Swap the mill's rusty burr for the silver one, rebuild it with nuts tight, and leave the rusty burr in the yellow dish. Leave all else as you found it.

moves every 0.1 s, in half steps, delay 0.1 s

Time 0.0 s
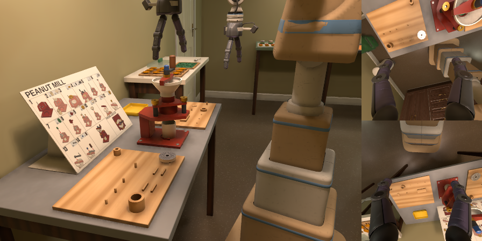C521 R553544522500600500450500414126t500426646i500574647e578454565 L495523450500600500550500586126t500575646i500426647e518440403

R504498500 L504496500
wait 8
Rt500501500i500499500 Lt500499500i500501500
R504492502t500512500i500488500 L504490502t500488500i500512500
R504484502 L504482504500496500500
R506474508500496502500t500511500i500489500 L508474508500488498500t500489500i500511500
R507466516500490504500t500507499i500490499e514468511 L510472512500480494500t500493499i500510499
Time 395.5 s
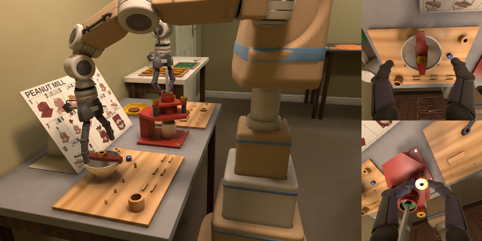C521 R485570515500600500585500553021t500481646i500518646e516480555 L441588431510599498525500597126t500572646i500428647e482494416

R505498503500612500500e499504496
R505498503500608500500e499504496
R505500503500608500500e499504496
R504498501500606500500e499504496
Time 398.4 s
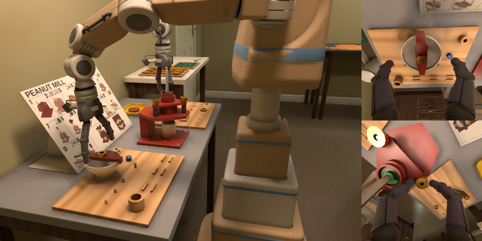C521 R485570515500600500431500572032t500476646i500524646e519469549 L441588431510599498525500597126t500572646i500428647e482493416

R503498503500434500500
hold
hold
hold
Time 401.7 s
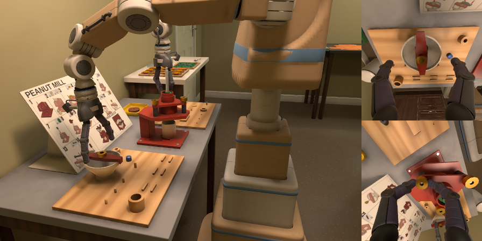C521 R485570515500600500568500427021t500481645i500518646e517480554 L441588431510599498525500597126t500572646i500428647e482494416

R505498503500450500500t500497500i500503500
R503498503500420500500t500497500i500504500
R502496501500400500500
R502496501500392500500
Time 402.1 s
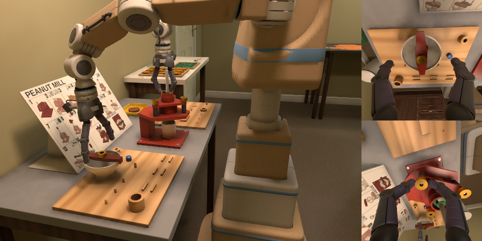C521 R485570516500600500593500464028t500477646i500522646e517477553 L441588431510599498525500597126t500572646i500428647e482494416

R502498501500388500500t500499500
R504498501500388500500i500501500
R502498501500388500500t500499500i500501500
R502496501500388500500t500499500
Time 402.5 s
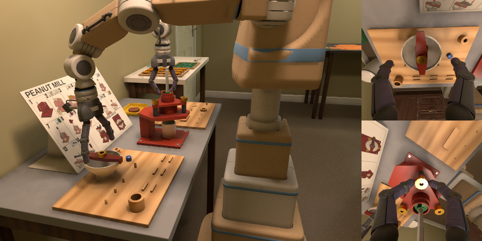C521 R485570515500600501590500544030t500476646i500523646e518472551 L441588431510599498525500597126t500572646i500428647e482494416

R504496501500388500500t500499500i500501500e501496494
R502498501498386500500
R503498503498388500500e498504500
R503498503500388500500e498506500
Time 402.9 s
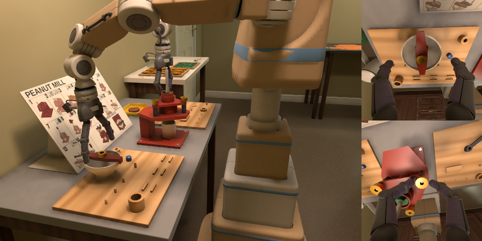C521 R485570515500600500528500596032t500475646i500524646e519471550 L441588431510599498525500597126t500572646i500428647e482494416

R502498501500386500500e498508499
R504498501500386500500
R506498499500388500500
R504496499500386500500
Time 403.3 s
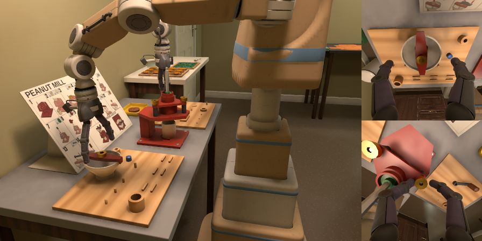C521 R485570515500600500448500585032t500476646i500524646e519469549 L441589431510599498525500597126t500572646i500428647e482494416

R502496501500394500500
R503498503500436500500
hold
R503498503500496500500
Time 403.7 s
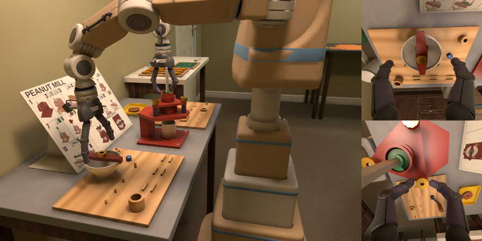C521 R485570515500600500408500540032t500475646i500524646e520466546 L441588431510599498525500597126t500572646i500428647e482494416

R502496501
hold
Rt500504500i500496500
hold
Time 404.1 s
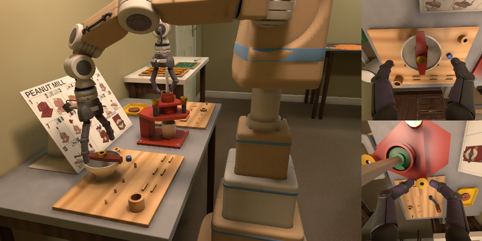C521 R485570515500600500408500539032t500476646i500524646e520466546 L441588431510599498525500597126t500572646i500428647e482494416

R502498501499502502500t500504500i500496500
Rt500504500i500499500
R502498501500506500500t500502499i500496499
R502498501500526500500t500507497i500488496
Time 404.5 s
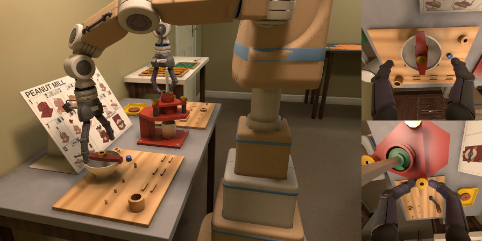C521 R485570515499600500409500541026t500479646i500522647e520466547 L441588431510599498525500597126t500572646i500428647e482494416

R502498501500550500500t500512495i500480492
R502496501500578500500t500513495i500479492
R504496501500600500500t500513496
R504496501500610500500i500482493
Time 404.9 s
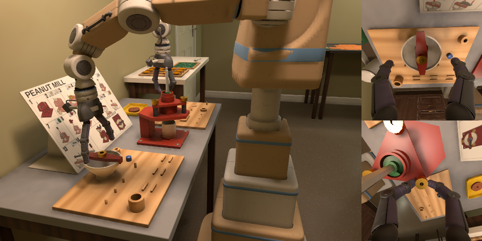C521 R485570515500600500435500576021t500481645i500518646e519469549 L441589431510599498525500597126t500572646i500428647e482494416

R504496501500614500500
R502498501500614500500i500481493
R502498501500610500500
R504496501500614502500
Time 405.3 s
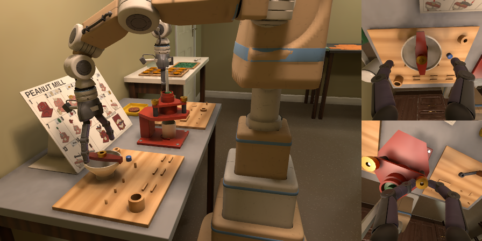C521 R485570515500600500513500599021t500481645i500519646e517475552 L441588431510599498525500597126t500572646i500428647e482494416

R504498501500612502500
R504498501500612500500
R505496503500610500500
R504498501500610500500e498510500
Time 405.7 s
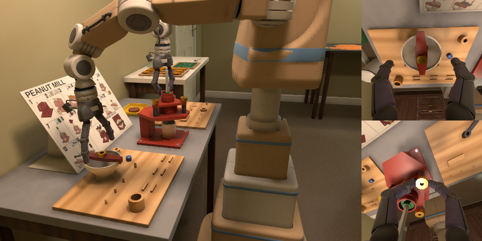C521 R485570515500600500587500549021t500481646i500518646e516480555 L441588431510599498525500597126t500572646i500428647e482494416

R504498501500612500500e500502498
R504498501500614500500e501496494
R502498501500612500500
R502498501500610500500e499504496
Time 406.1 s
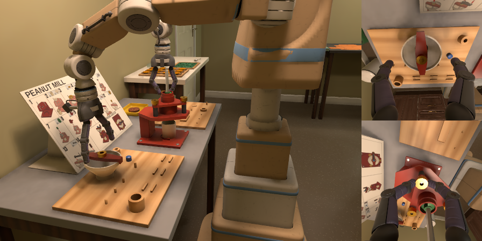C521 R485570515500600500598500478021t500481646i500518646e516480554 L441588431510599498525500597126t500572646i500428647e482494416

R504498501498604500500
R504496501500564500500
R502498501500524500500
hold
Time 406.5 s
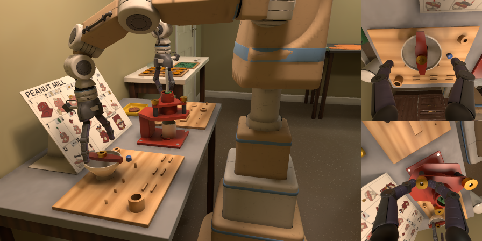C521 R485570515500600500568500427021t500481646i500518646e516481555 L441588431510599498525500597126t500572646i500428647e482494416

hold
R504498501500498500500t500510496i500486495
R504498501500492500500t500503499i500495499
R504496501500472500500t500499500i500501500
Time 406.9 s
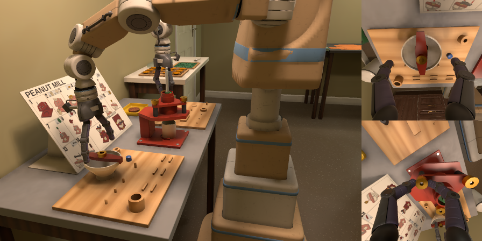C521 R485570515500600500569500428022t500480646i500519646e516481555 L441588431510599498525500597126t500572646i500428647e482494416

R502496501500450500500t500497500i500503500
R502498501500422500500t500497500i500504500e502482493
R503498503500400500500
R505498503500390500500
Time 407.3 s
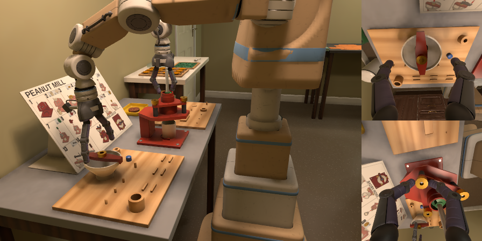C521 R485570515500600500597500474029t500477646i500522646e517478553 L441588431510599498525500597126t500572646i500428647e482493416

R504498501500390500500t500499500i500501500
R502496501500388500500t500499500i500501500
R502496501500388500500t500499500i500501500e507476486
R502498501500388500500t500499500
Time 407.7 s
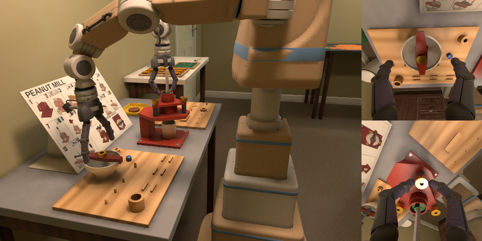C521 R485570515500600500584500554031t500476646i500524646e518473551 L441589431510599498525500597126t500572646i500428647e482494416

R502498501500388500500i500501500e502492493
R505496503498388500500e500500498
R505498503498388500500e499504502
R502498501500388500500e500504498
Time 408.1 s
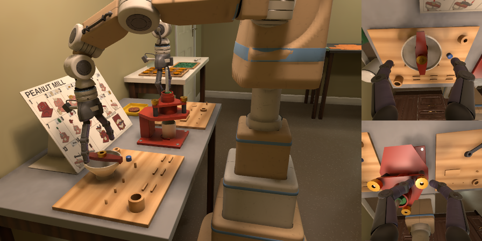C521 R485570515500600500518500598033t500475646i500524646e519471550 L441589431510599498525500597126t500572646i500428647e482494416

R502498501500386500500e499504496
R504498501500386500500e500502498
R506498499500386500500
R504498499500390502500
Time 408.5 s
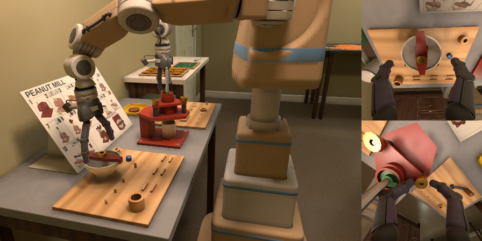C521 R485570515500600500438500579033t500476646i500524646e519470549 L441588431510599498525500597126t500572646i500428647e482494416

R502496501500398502500
R503496503500436500500
hold
hold
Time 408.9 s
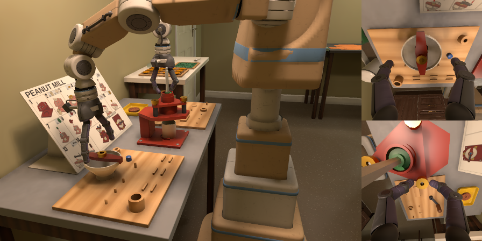C521 R485570515500600500408500540033t500475646i500524646e520467547 L441588431510599498525500597126t500572646i500428647e482494416

R502498501500500500500
R502498501
hold
Rt500504500i500495500
hold
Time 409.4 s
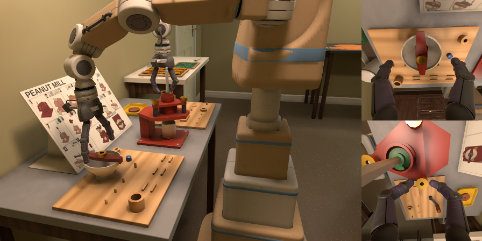C521 R485570515500600500408500539032t500476646i500524646e520467547 L441588431510599498525500597126t500572646i500428647e482494416

R502498501500502500500t500505500
Rt500504500i500495500
R504498501500506500500t500502499i500496499
R504498501498526500500t500507497i500488496
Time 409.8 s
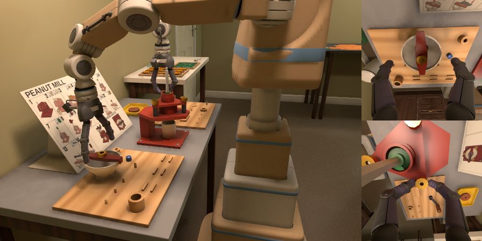C521 R485570515500600500409500542025t500479646i500521647e520467547 L441588431510599498525500597126t500572646i500428647e482494416

R502498501498550500500t500512495i500481492
R502498501500578500500t500514495i500479491
R504496501500600500500
R504496501500608500500
